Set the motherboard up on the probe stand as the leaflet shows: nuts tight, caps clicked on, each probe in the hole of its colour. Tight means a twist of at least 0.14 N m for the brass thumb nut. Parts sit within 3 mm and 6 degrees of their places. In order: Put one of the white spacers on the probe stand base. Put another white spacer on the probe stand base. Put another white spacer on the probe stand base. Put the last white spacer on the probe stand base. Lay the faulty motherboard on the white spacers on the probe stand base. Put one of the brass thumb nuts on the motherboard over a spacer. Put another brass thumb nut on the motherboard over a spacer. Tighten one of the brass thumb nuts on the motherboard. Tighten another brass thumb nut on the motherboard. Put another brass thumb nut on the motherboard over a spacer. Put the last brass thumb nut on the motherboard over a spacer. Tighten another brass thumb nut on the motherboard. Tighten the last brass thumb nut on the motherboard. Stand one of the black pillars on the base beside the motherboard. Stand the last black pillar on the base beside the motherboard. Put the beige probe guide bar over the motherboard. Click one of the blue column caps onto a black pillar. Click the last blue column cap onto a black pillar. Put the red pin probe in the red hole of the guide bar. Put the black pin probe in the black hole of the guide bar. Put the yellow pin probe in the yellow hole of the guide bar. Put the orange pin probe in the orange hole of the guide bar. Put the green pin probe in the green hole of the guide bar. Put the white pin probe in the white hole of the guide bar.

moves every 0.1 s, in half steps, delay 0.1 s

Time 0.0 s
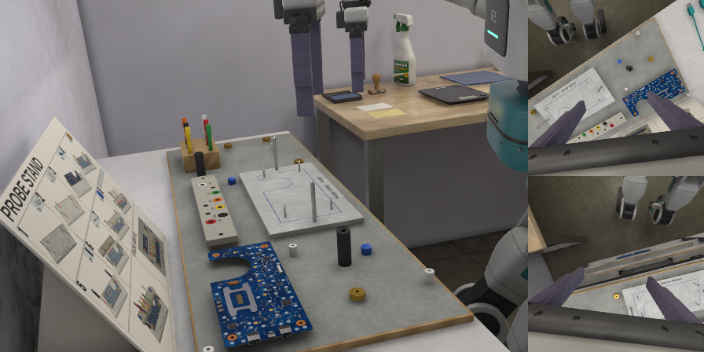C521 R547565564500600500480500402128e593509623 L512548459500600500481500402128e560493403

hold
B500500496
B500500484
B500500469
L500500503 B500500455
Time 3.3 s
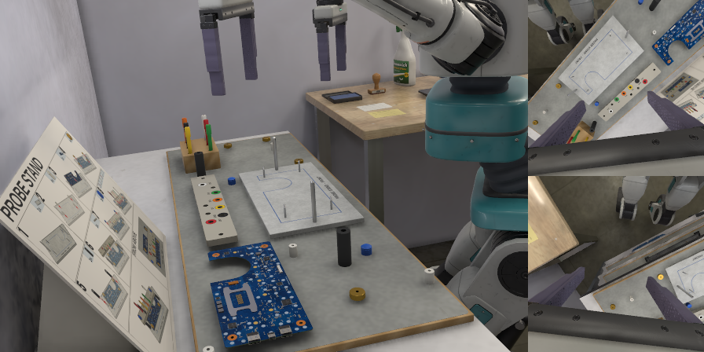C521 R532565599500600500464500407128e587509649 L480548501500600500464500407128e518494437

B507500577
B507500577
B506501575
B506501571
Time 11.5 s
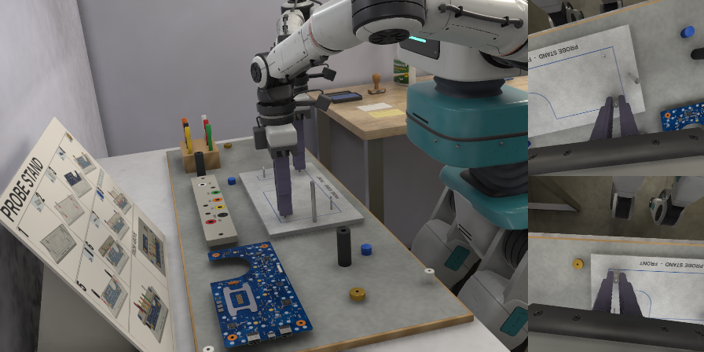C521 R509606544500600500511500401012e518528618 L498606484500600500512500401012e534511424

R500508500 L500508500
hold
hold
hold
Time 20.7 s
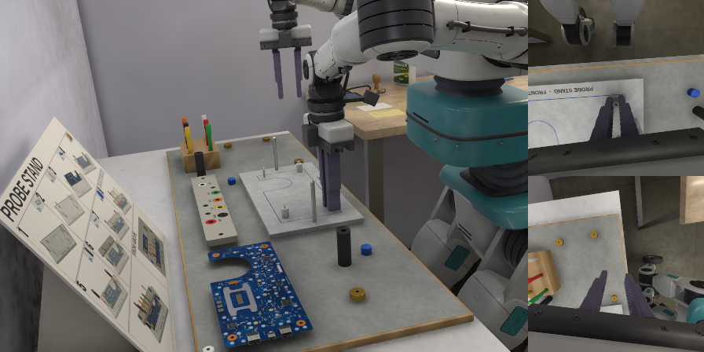C521 R508576599500600500600500493036e558525653 L521607489500600500529500404012e536515420

L500502500500500500500
hold
hold
hold
L500484500
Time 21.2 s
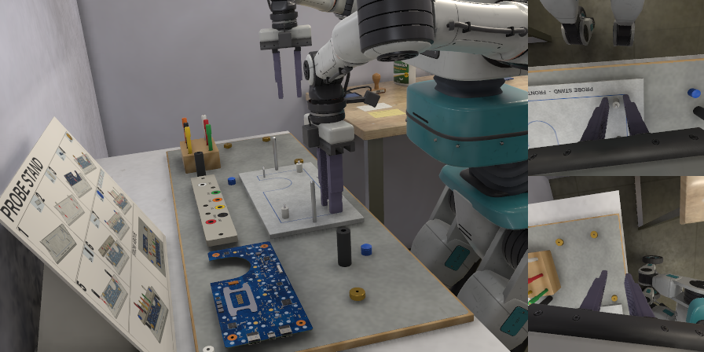C521 R508576599500600500600500493036e558525653 L521607489500600500529500404030e536516420

L500460500
L498430497
L497404492e525450490
L487404472500496500500
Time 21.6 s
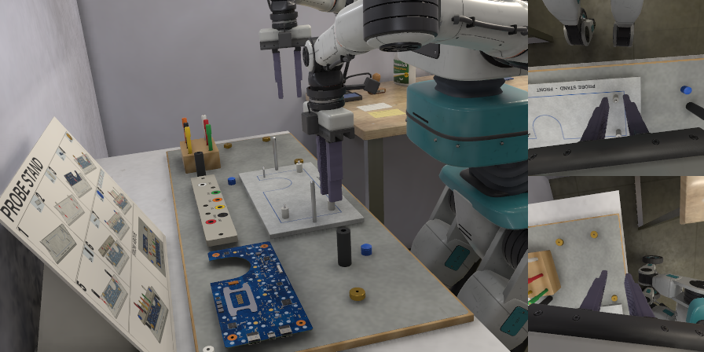C521 R508576599500600500600500493036e558525653 L520596489500600500529500404030e540508418

L470428438499490498500
L456460409499486498500
L449484396500484500500
L448498392500484500500
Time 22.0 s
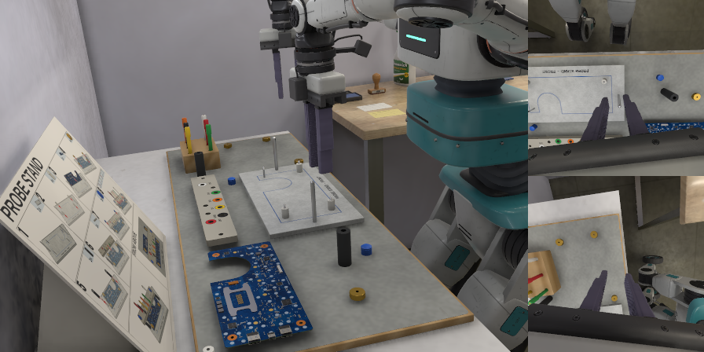C521 R508576599500600500600500493036e558525653 L513582474500600500536500407030e550507406

L447502390499484498500e540512463
L446502388497484500500
L447500390498484501500
L447500390498484501500
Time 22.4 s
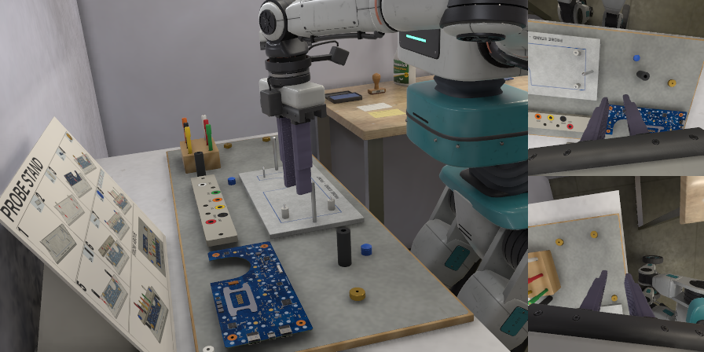C521 R508576599500600500600500493036e558525653 L501582450500600501547500412030e558511399

L447500390498484501500
L446500391498482501500
L446500391498482501500
L444500390498484501500e484502509
